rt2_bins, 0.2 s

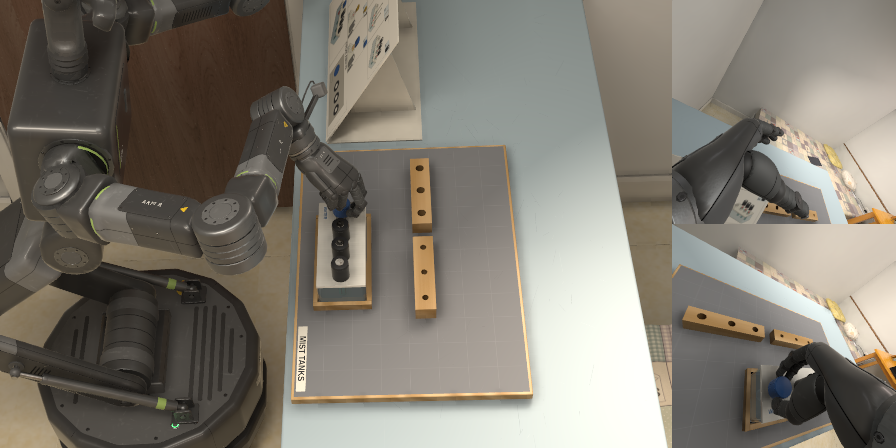R 494 -126 104, 0 0 -100, 84 -54 0, 30, tips 12 23 124, 24 67 125, 6 69 125, -10 43 56, -22 42 51. L 573 216 415, 20 -95 -24, -97 -22 5, 96, tips 15 12 123, 21 -106 124, 4 -106 125, -13 -107 122, -28 -104 102. Base. Camera 558 -1422 1637, -4 63 -77, 100 -2 -7

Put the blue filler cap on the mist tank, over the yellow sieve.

0 128 128 128 128 127 212 169 128 128 128 128 129 128 128 130 128 128 127 130 128 128 128 128 128 128 128 128 128 0 128 128 128 128 128 128 128 128 128 128 128 128 128 128 128 128 128 128
